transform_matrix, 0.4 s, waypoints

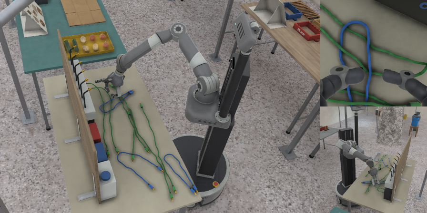R 690 3 878, 30 23 -93, 77 -63 10, 26, tips 0 -26 158, 30 125 156, 0 23 160, -30 125 157. Base. Camera 231 1498 2454, 5 -68 -73, -98 -17 9
matrix: 0.564 0.767 0.305 0.690 0.740 -0.634 0.226 0.003 0.367 0.098 -0.925 0.878; gripper: 0.026; thumb: 0.000 -0.026 0.158; index: 0.030 0.125 0.156; middle: 0.000 0.023 0.160; ring: -0.030 0.125 0.157
base: 0.000 0.000 0.000

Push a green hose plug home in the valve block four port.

matrix: 0.531 0.790 0.305 0.701 0.759 -0.604 0.242 0.020 0.375 0.104 -0.921 0.829; middle: 0.000 0.024 0.160; ring: -0.030 0.124 0.157
